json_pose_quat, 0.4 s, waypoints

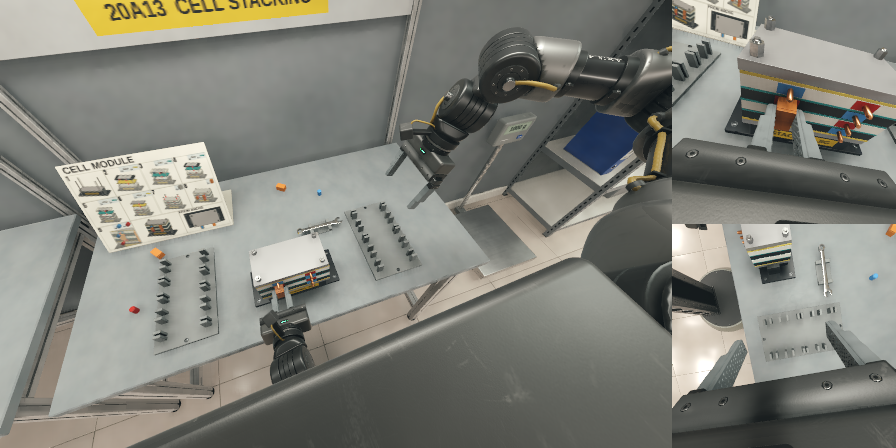R 453 -324 1174, 7 38 -92, 100 1 8, 100. L 388 31 956, 94 -3 -35, -3 -100 -1, 21. Base. Camera 118 -26 1599, 55 -21 -81, -35 -94 0
{"right": {"position": [0.453, -0.324, 1.174], "rotation": [0.107, -0.686, -0.701, -0.164], "gripper": 0.100}, "left": {"position": [0.388, 0.031, 0.956], "rotation": [0.006, 0.822, -0.014, 0.569], "gripper": 0.021}, "base": [0.000, 0.000, 0.000]}

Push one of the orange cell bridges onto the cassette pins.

{"right": {"position": [0.454, -0.324, 1.173]}, "left": {"rotation": [0.006, 0.822, -0.013, 0.569], "gripper": 0.036}}
